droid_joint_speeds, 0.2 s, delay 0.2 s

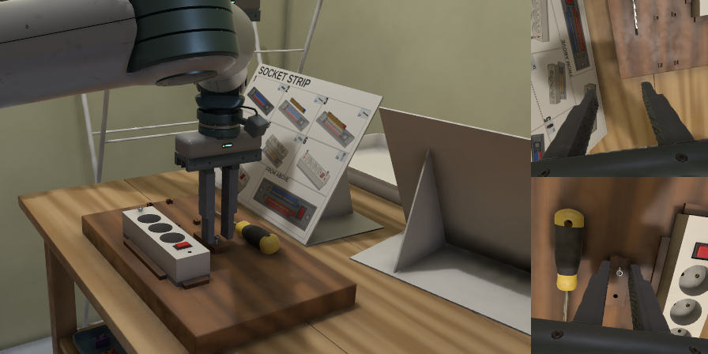R joints 107 29 -113 100 -78 73 -32, 615 -139 66, 0 0 -100, -99 -13 0, 24. L joints 111 14 -96 65 108 -97 -32, 706 72 262, 0 0 -100, -99 -12 0, 56. Torso joints 606. Base. Camera 276 -952 463, 44 84 -32, 89 -45 5

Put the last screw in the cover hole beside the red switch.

[0.04, 0.01, 0.02, 0.00, 0.04, 0.04, -0.01, 1.00, -0.01, -0.05, 0.01, -0.01, 0.00, 0.02, 0.04, 0.56, 0.000, 0.000, 0.000, 0.00]
